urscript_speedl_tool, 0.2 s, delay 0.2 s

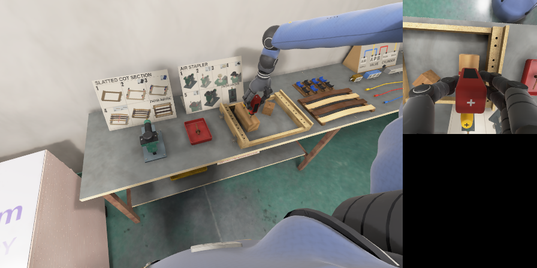R 292 677 753, -1 100 -1, -96 -1 -29, 36, tips 0 -30 176, 15 28 178, -15 28 178. Base. Head -17 51. Camera 853, 0 78 63, 100 0 0

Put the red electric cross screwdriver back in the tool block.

speedl(in_tool([-0.004, -0.002, -0.001, 0.00, 0.00, 0.00]), a=5)
rq_move(216)
set_thumb([0.000, -0.138, 0.048])
set_index([0.000, 0.113, 0.036])
set_middle([0.000, 0.114, 0.036])
set_base([0.000, 0.000, 0.00])
set_head([0.00, 0.00])
